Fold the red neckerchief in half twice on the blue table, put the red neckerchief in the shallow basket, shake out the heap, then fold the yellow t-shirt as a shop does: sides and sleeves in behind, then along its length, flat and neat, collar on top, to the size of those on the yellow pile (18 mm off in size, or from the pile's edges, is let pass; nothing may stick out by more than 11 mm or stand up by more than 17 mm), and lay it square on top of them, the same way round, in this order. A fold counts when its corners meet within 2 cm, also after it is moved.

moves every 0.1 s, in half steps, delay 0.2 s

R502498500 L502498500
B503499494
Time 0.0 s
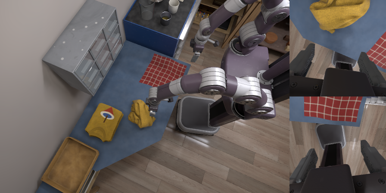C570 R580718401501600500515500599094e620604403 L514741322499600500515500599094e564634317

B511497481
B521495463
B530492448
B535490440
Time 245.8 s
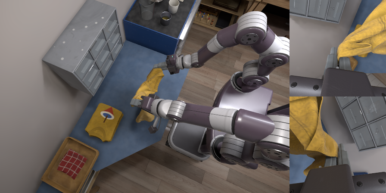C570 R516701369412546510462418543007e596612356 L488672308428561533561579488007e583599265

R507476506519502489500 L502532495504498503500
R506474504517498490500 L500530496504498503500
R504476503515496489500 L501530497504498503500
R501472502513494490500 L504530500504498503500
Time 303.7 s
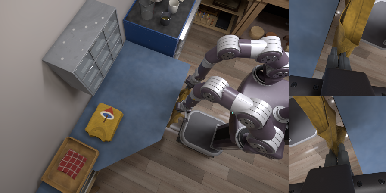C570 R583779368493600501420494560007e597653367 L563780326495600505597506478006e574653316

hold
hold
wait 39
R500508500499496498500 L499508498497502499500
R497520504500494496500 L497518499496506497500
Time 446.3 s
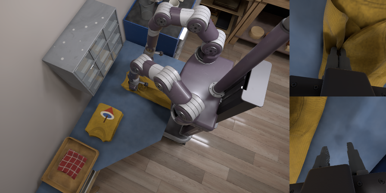C570 R507777420490599503475494597040e527652413 L484797375500600500543501590007e501674357

L495478498502512499500
L495480498502514499500
L494486496500516500500
L492492497500520500500
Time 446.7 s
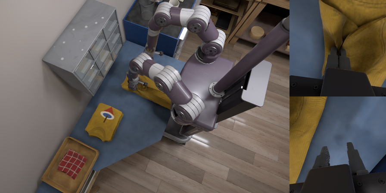C570 R507777420490599503475494597040e527652413 L482793375500600500550500587007e500670356

L489496496500526500500
L489500494500532500500
L487500495500536500500
L487500495500536500500
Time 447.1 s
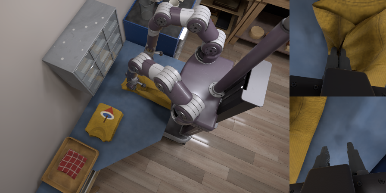C570 R507777420490599503475494597040e527652413 L480792375500600500564500577007e499670355

L489500494500536500500
L490500493500530500500
L491500495501524502500
L496498497501514502500
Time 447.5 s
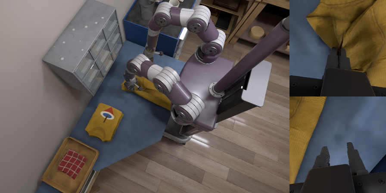C570 R507777420490599503475494597040e527652413 L477792374500600500582500557007e498671354

hold
hold
hold
L503500496500492500500
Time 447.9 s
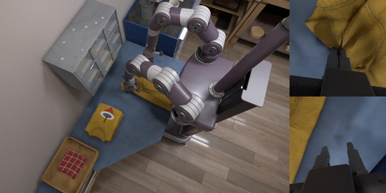C570 R507777420490599503475494597040e527652413 L477792373500600500587500550007e497671354

L505500497500486500500
L507500497500482500500
L507500497500478500500
L507500497500476500500
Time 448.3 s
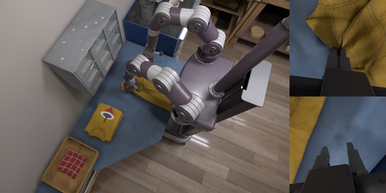C570 R507777420490599503475494597040e527652413 L477792373500600500582500557007e498671354

L509500496500476500500
L509502496500478500500
L509502496500478500500
L509502496500478500500
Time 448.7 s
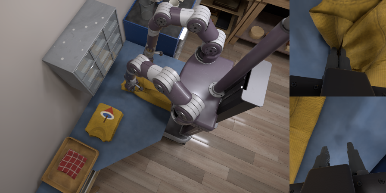C570 R507777420490599503475494597040e527652413 L479793373500600500569500572007e498671354

L507502497500478500500
L507504497500480500500
L507504497500484500500
L507504497500486500500
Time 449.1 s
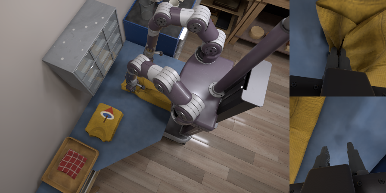C570 R507777420490599503475494597040e527652413 L480794372500600500558500581007e499671355

L507504497500486500500
L507506497500488500500
L505506497500488500500
L505506497500490500500
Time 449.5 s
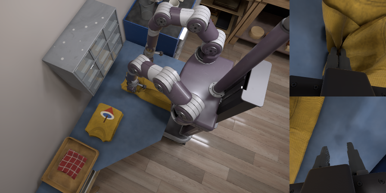C570 R507777420490599503475494597040e527652413 L481795372500600500549500587007e499672355

L504506498500492500500
L503506496500494500500
L503504496500496500497
hold
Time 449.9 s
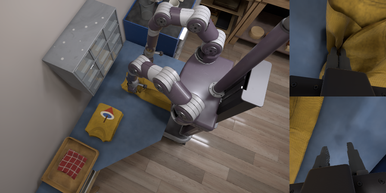C570 R507777420490599503475494597040e527652413 L482797371500600500543500590007e499674355

hold
L501502497500500500504
hold
hold
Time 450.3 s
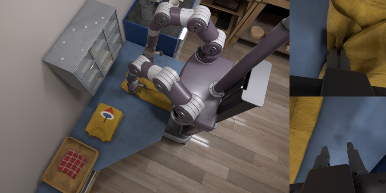C570 R507777420490599503475494597040e527652413 L482797371500600500543500590006e499674355

L503500496500500500510
L502500495500500500503
L500500496500500500497
L499500494500500500506
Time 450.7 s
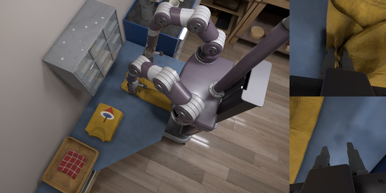C570 R507777420490599503475494597040e527652413 L482797371500600500543500590009e499674355

L498500492500500500508
L498500492
L498500492500500500506
L498500492
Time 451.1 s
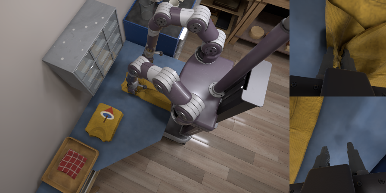C570 R507777420490599503475494597040e527652413 L481797370500600500543500590026e498674354

L499500494
hold
L500500496
hold
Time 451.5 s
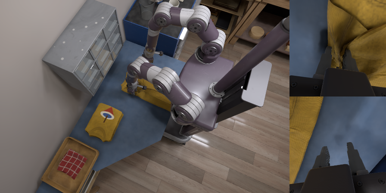C570 R507777420490599503475494597040e527652413 L481797369500600500543500590027e498674353

L501498497498500501503
L501494497
L501490497500500500505
L499482498
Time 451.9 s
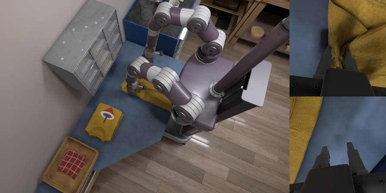C570 R507777420490599503475494597040e527652413 L481796368500600499543501590032e498673353

L500474500500500500503
L500468500
L499466498
L499468498
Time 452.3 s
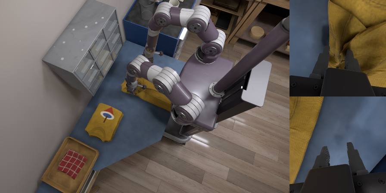C570 R507777420490599503475494597040e527652413 L481792369500600500543500590035e498669353

L498472496
L496476495500504500500
L492480493500510500503
L484480490500516500500
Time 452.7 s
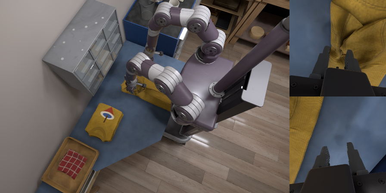C570 R507777420490599503475494597040e527652413 L480786368500600500544500590035e498663352

L479480488500522500500
L476482482500530500500
L473482480500534500500
L471482480500536500500
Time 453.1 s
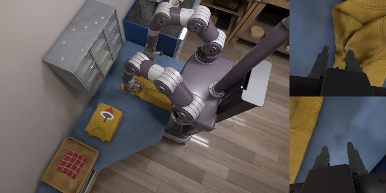C570 R507777420490599503475494597040e527652413 L475781365500600500561500579038e496660349

L471482480500536500503
L471484480500534500500
L472488482500532500500
L480490485500528500500
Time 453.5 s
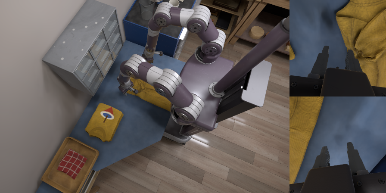C570 R507777420490599503475494597040e527652413 L468778361500600500580500561041e492658345

Re490500502 L483492488500520500500e497500493
L490496493501512502500
hold
L502498499500500500500
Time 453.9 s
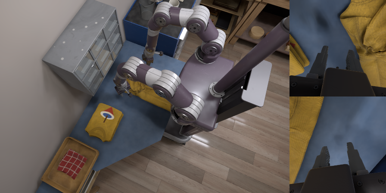C570 R507777420490599503474494597040e526651413 L465777359500600500587500549041e491657342

hold
hold
L511504515499500503497
L520508533497500504494
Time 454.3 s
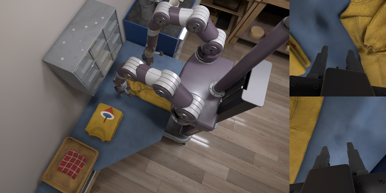C570 R507777420490599503474494597040e526651413 L465777359500600500587500549041e491657342

L525512544498502505500
L526512547498502505497
L527514545498502505500
L524516542498502505500
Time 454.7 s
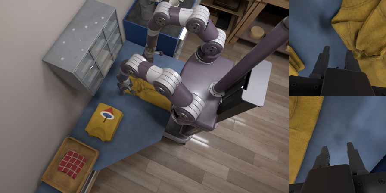C570 R507777420490599503475494597040e526651413 L470780369497600498587504549032e495660349

L521518535498500505500
L517518527498500505500
L513518518498500505500
L510518511498500505497
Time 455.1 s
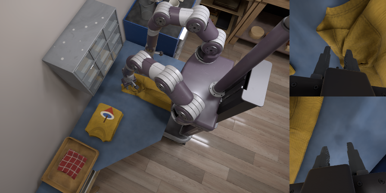C570 R507777420490599503475494597040e526651413 L474784376493600496587509548032e500665355

L506518508498500505500
L507520506498500505500
L506518504498500505500
L504512503
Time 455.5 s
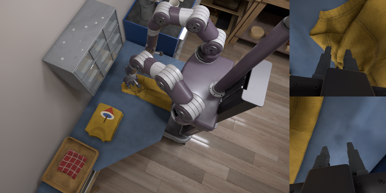C570 R507777420490599503475494597040e526651413 L475788378489599494587512548029e503669358

hold
L500500500
hold
hold
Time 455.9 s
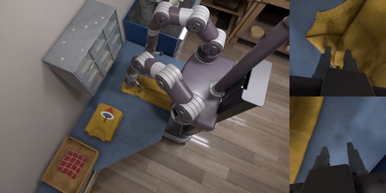C570 R507777420490599503475494597040e526651413 L475790379488599493587514548029e504671358

L501502497
L501508497
L502512499
L502514499
L502514499
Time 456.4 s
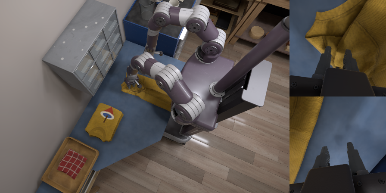C570 R507777420490599503475494597040e526651413 L475792379488599493587514548029e503673358

L504514498
L504510498
L501508497
hold
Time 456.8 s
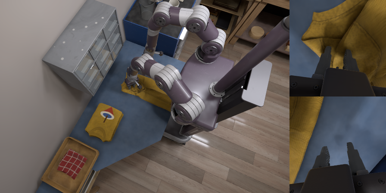C570 R507777420490599503475494597040e526651413 L476795379488599493587514548029e504676359

hold
L502498499
hold
hold
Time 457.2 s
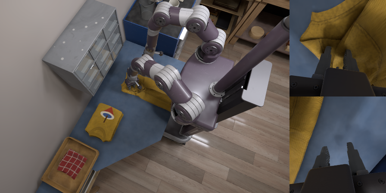C570 R507777420490599503475494597040e526651413 L476796379488599493587513548029e503677358

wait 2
L502498499500500500494
L504498500500500500490
hold
L505500502500502500494
L507500501
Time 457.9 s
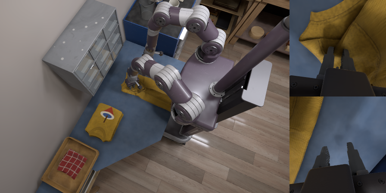C570 R507777420490599503475494597040e526651413 L476796379488599493587513548019e504677359

L507498501500500500496
L507498501
L505498502500500500497
L505498502
